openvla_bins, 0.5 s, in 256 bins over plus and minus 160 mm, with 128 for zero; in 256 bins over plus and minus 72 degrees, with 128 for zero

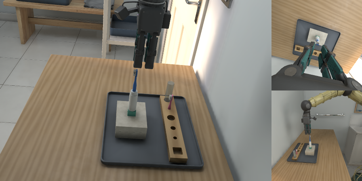R 21 -84 725, -11 81 57, -2 -58 82, 23. Base. Camera 582, 10 -82 -57

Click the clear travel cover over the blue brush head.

128 126 126 128 128 128 52 128 128 128
